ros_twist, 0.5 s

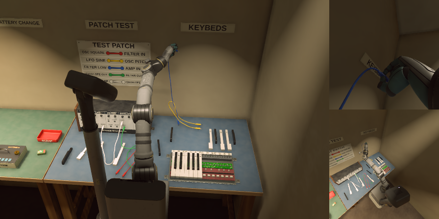R 686 -106 547, 81 -52 -25, 3 -39 92, 0, tips 14 32 89, 16 47 91, 5 38 52. Base. Camera -848 -149 1244, 81 6 -58, 7 -100 0

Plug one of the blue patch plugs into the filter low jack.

twist: {linear: {x: -0.003, y: 0.071, z: 0.032}, angular: {x: 0.09, y: -0.28, z: 0.11}}
gripper: {position: 0.000}
thumb: {thumb_x: 0.000, thumb_y: 0.000, thumb_z: 0.000}
index: {index_x: 0.000, index_y: 0.000, index_z: 0.000}
middle: {middle_x: 0.000, middle_y: 0.000, middle_z: 0.000}
cmd_vel: {linear: {x: 0.000, y: 0.000}, angular: {z: 0.000}}
